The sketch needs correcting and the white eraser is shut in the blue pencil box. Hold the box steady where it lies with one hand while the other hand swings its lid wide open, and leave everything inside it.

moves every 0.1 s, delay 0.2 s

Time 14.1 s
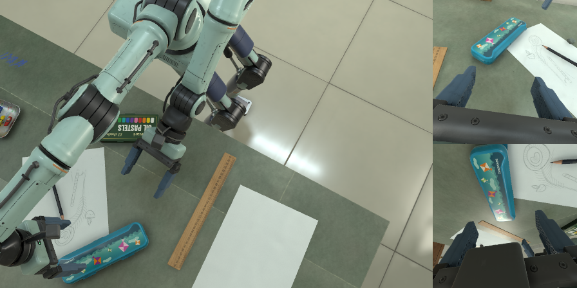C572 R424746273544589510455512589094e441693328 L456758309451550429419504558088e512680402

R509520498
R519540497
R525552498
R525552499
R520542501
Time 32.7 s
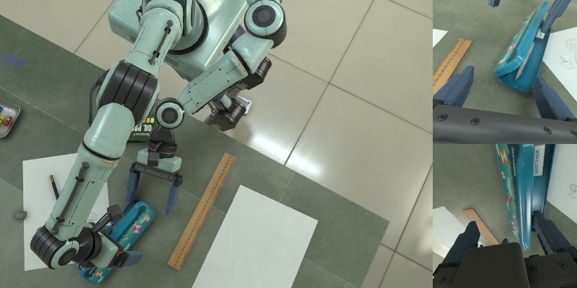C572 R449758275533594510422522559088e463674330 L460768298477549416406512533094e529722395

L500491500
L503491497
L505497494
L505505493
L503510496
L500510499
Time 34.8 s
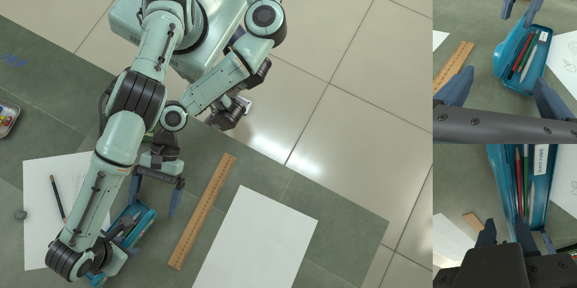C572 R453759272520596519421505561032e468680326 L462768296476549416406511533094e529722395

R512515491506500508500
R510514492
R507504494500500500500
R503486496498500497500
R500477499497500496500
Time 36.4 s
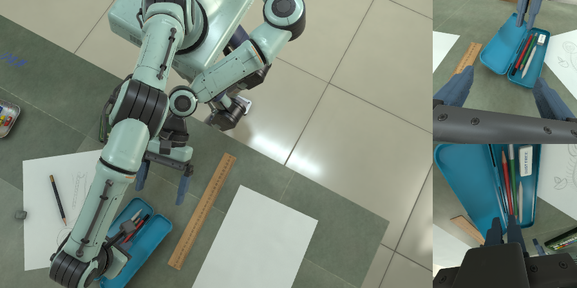C572 R445759278519594528420497561012e464682326 L470758305472549418408510537094e547713400

R482528514502500497500 L544480529502514504500
R491524507 L543479530502514503500
R496518503 L541480528502513503500
R498511501 L528485520502509502500
L514492510
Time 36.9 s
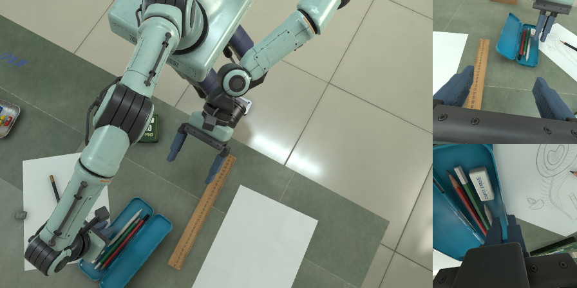C572 R436771285524592531420500561012e459687324 L489749318454550427417505556094e568697414

hold
R500500500
hold
R500499500500500500488
hold
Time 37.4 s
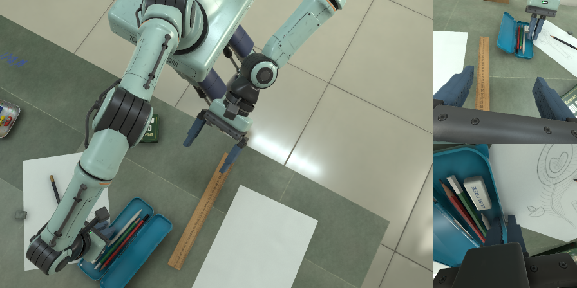C572 R435773285524592531420500561012e459688324 L494746322449550430420503560094e569691417

R500500500
hold
R500499500 L501500500
R500495499500502500500
R499492498500505500500
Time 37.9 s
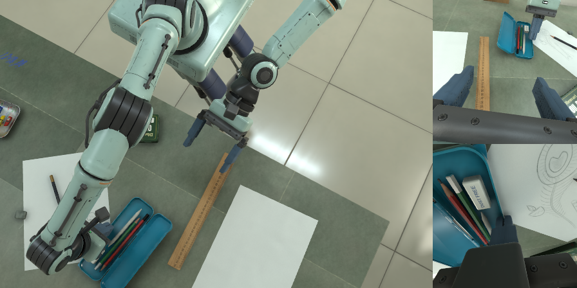C572 R435773285524592531420500561001e459688324 L494746322449550430420503560094e569691417

R497491495500511500500
R495494493500516500500
R494497491500520500500
R494499491500521500500
R493501491500521500500
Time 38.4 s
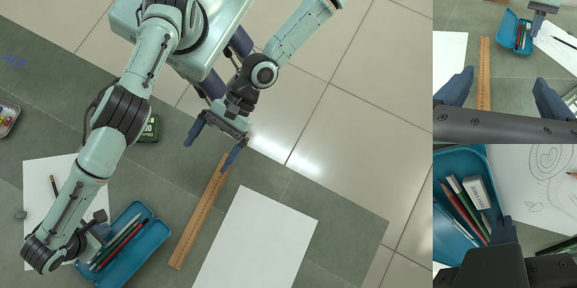C572 R434770284528592528430500571001e456688325 L494746322449550430420503560094e569691417

R494503491499520500500
R495506493499515500500
R497508496499510500500
hold
R500503499
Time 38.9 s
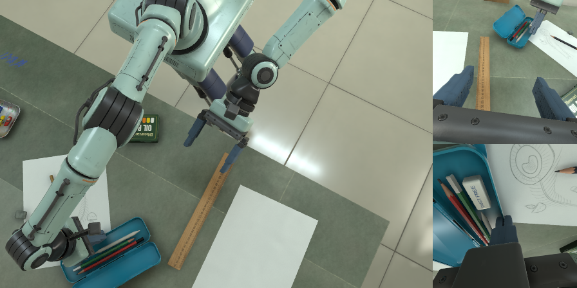C572 R431771280534592518453500588001e453690325 L494746322449550430420503560094e569691417

hold
R500500500500500500500
hold
R500500500500500500513
R500500500
hold
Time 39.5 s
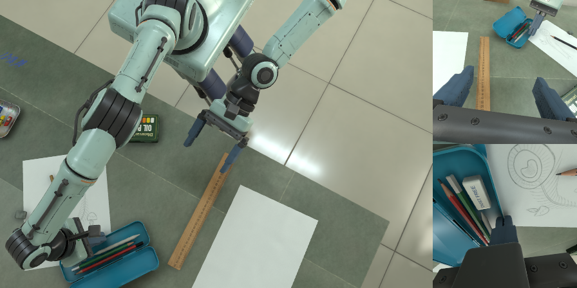C572 R431772280535592517455500589001e453690325 L494746322449550430420503560094e569691417

hold
R500498500
R500490501
R501480503
R504469508
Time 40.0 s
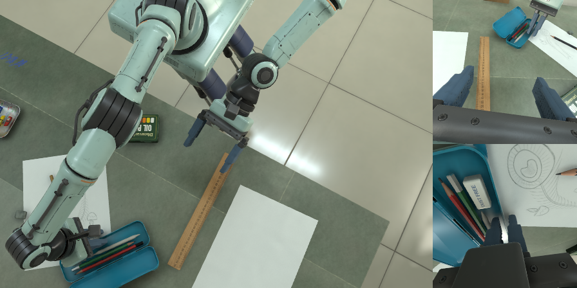C572 R431772280535592517455500589014e453689325 L494746322449550430420503560094e569691417

R508463514
R512461523e518459515
R514463530
R515464533
R515467532
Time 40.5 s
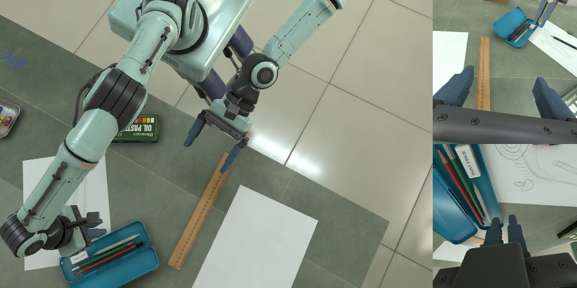C572 R435756287535592517455500589014e459674330 L494746322449550430420503560094e568691417

R510477522
R505489511
hold
hold
hold
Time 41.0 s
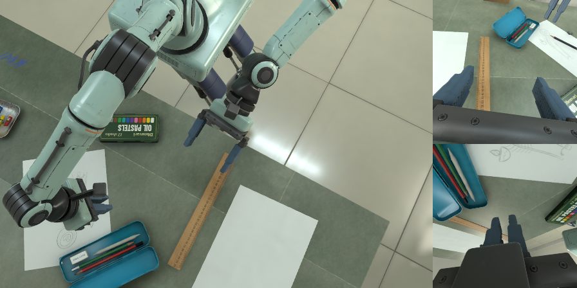C572 R439747296535592517455500589014e463663338 L494746322449550430420503560094e568691418

hold
hold
hold
hold
hold
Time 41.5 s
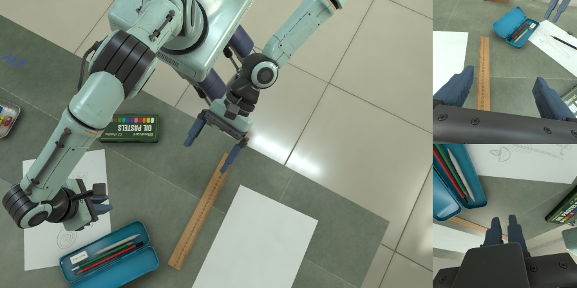C572 R439747296535592517455500589014e463663338 L494746322449550430420503560094e568691418

hold
hold
hold
hold
